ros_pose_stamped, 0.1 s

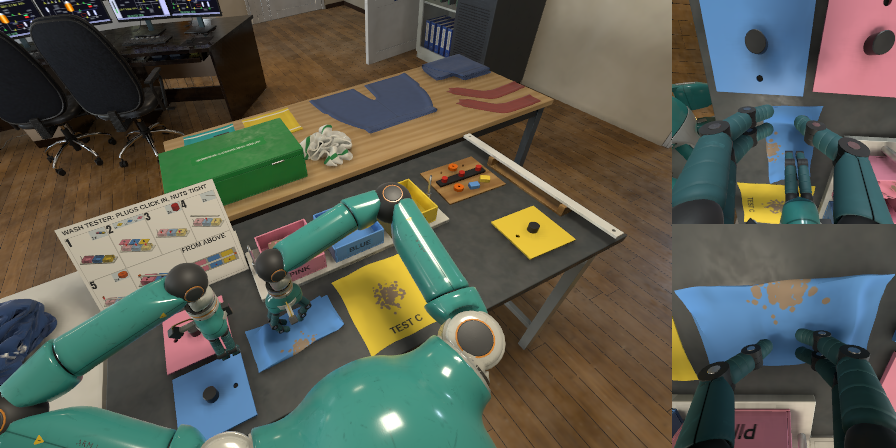R 397 49 47, -1 0 -100, -6 100 0, 25, tips 0 -21 146, 12 21 147, -12 20 147. L 366 201 129, -1 -1 -100, 100 1 -1, 22, tips 0 20 145, 12 -19 146, -12 -19 147. Base. Camera -85 67 850, 66 -24 -71, -42 -90 -9
right_pose: {position: {x: 0.3965, y: 0.0487, z: 0.0468}, orientation: {x: 0.028, y: -1.000, z: 0.000, w: 0.006}}
right_gripper: {position: 0.0247}
right_thumb: {thumb_x: 0.0000, thumb_y: -0.0215, thumb_z: 0.1460}
right_index: {index_x: 0.0115, index_y: 0.0205, index_z: 0.1469}
right_middle: {middle_x: -0.0115, middle_y: 0.0200, middle_z: 0.1469}
left_pose: {position: {x: 0.3660, y: 0.2007, z: 0.1293}, orientation: {x: 0.703, y: 0.711, z: -0.004, w: 0.000}}
left_gripper: {position: 0.0223}
left_thumb: {thumb_x: 0.0000, thumb_y: 0.0201, thumb_z: 0.1452}
left_index: {index_x: 0.0115, index_y: -0.0192, index_z: 0.1465}
left_middle: {middle_x: -0.0115, middle_y: -0.0194, middle_z: 0.1467}
base: {forward: 0.0000, left: 0.0000, turn_left: 0.000}

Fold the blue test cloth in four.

right_pose: {position: {x: 0.3973, y: 0.0511, z: 0.0432}, orientation: {x: 0.005, y: -1.000, z: 0.000, w: 0.006}}
right_thumb: {thumb_x: 0.0000, thumb_y: -0.0213, thumb_z: 0.1459}
right_index: {index_x: 0.0115, index_y: 0.0207, index_z: 0.1470}
right_middle: {middle_x: -0.0115, middle_y: 0.0199, middle_z: 0.1470}
left_pose: {position: {x: 0.3670, y: 0.2034, z: 0.1312}, orientation: {x: 0.703, y: 0.711, z: -0.003, w: 0.000}}
left_thumb: {thumb_x: 0.0000, thumb_y: 0.0201, thumb_z: 0.1453}
left_index: {index_x: 0.0115, index_y: -0.0197, index_z: 0.1463}
left_middle: {middle_x: -0.0115, middle_y: -0.0192, middle_z: 0.1468}
base: {forward: -0.0001, left: -0.0002, turn_left: 0.000}
